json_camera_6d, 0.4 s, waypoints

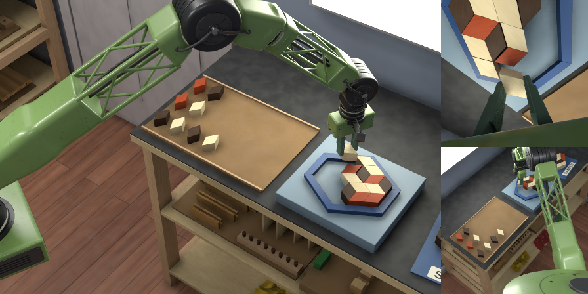R 339 11 1936, 3 71 71, -93 29 -24, 31. Base. Camera 1485, -4 -71 -70
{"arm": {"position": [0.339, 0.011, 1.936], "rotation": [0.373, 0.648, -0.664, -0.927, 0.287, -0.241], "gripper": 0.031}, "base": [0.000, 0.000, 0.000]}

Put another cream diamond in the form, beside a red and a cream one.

{"arm": {"position": [0.340, 0.018, 1.945], "rotation": [0.375, 0.647, -0.664, -0.926, 0.290, -0.241], "gripper": 0.021}, "base": [0.000, 0.000, 0.000]}
